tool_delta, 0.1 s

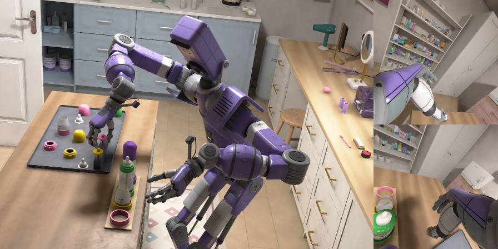R -228 951 1639, 0 100 -1, -71 -1 -71, 45, tips 15 17 125, 24 76 125, 6 77 126, -10 40 66. L -23 898 1284, -91 42 -5, -6 0 100, 80, tips 15 1 124, 24 -94 125, 6 -94 125, -10 -41 66. Base. Camera 1155, 5 46 89, 99 -10 0

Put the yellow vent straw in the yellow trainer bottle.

R455476516501500503499t500500500i500499500m500499500r500500500 L500500500500500500500t500500500i500500501m500500500r500500500 B500500500
